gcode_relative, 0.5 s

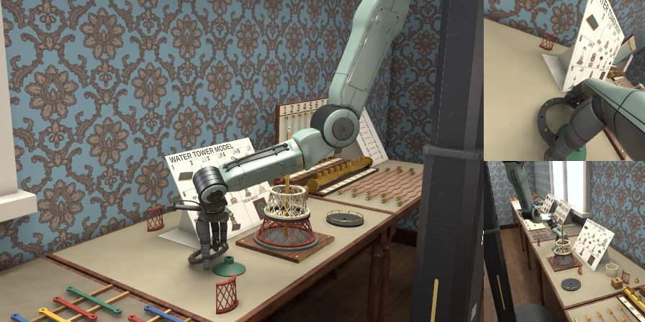R 445 258 794, -2 -1 -100, 58 -81 0, 109, tips 20 -10 148, 28 121 150, 5 116 150, -16 114 145. Base. Camera -400 1252 1348, 58 -78 -22, -80 -60 1

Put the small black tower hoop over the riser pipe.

G91 G1 X-0.3 Y0.0 Z15.4 A0.0 B0.0 C0.0 S95.0
